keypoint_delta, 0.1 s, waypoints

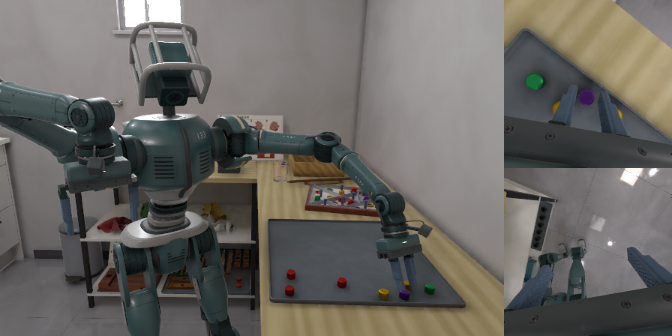R -290 291 662, 0 100 0, -82 0 -57, 110. L 408 533 831, 17 91 -39, -92 0 -40, 32. Base. Camera 583, 0 26 96, 100 -1 0

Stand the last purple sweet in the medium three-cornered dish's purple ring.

L500507500496501498504501502 B500500500
